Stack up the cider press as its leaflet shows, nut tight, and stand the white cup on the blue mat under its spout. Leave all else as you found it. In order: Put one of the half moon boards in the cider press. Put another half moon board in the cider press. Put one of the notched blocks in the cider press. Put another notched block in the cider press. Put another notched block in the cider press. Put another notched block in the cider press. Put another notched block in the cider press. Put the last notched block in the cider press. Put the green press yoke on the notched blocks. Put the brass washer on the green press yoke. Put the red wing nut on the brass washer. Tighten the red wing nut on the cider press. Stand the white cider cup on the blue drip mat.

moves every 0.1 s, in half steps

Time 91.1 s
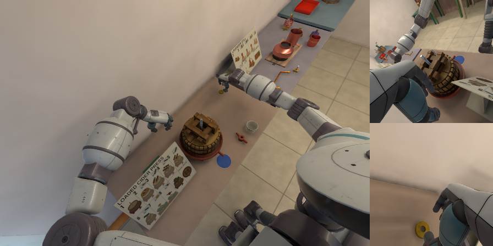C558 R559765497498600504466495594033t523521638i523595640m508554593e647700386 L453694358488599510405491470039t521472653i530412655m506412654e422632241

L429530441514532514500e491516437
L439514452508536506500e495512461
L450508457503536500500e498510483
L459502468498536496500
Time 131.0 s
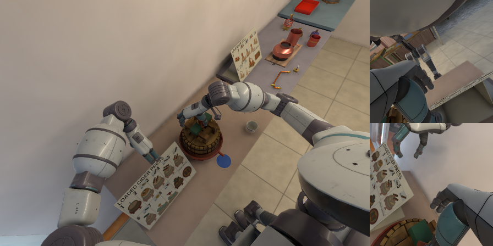C558 R497698368501600500400501509099t517494652i530613655m505613655e620695392 L442690322500600500423500564061t522483653i530401655m506401655e421631234

Rt514523501
Rt514524501
Rt514524500
Rt515525500
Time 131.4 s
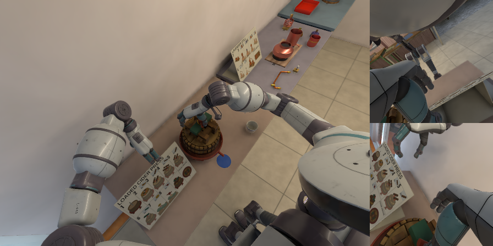C558 R497698368501600500400501508096t519497652i530613655m505613655e620695392 L442690322500600500423500564061t522483653i530401655m506401655e421631234

R477500494t515526500
R471500495t515527500
R471500495t514528499
R472500493t514530499
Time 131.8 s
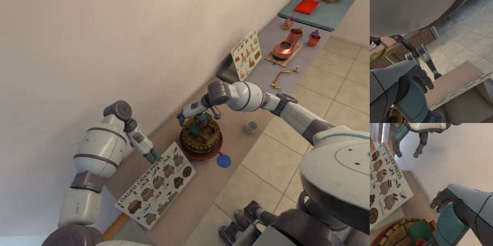C558 R497698369501600500400501508097t521496652i530613655m505613655e619695392 L443690322500600500423500564061t522483653i530401655m506401655e421631234

Rt513531499
Rt513532499
R476500491t513530500i500503500m500504500
R485500493t513531500
R496500492i500503500
R506498492t513531500
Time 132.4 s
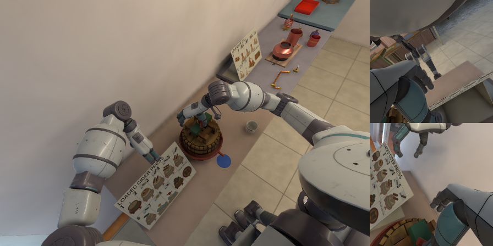C558 R497698368501600500400501508098t522498653i530616655m505616655e620695392 L442690322500600500423500564061t522483653i530401655m506401655e421631234

R513496493
R508478496
R501458498t508521500
R506440502500500500500t504517500
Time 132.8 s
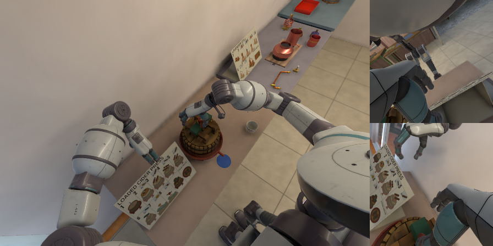C558 R500695368500600500400500509086t530510654i530617655m505616655e622693393 L442690322500600500423500564061t522483653i530401655m506401655e421631234

R521440506500498500500t500508501
R548454513498496499500t492484501
R575476518498494499500t490477500
R595498525497494500500t491480499
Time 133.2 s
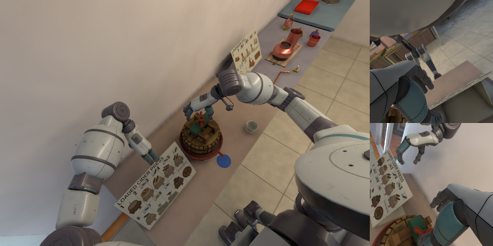C558 R509684370500600500400500506086t526511655i530617655m505617655e629688396 L441691322500600500423500564061t522483653i530401655m506401655e421631234

R606514528497492500500t495489499
R607526526498492499500t498495499
R604534526498494499500
R601542527497494498500
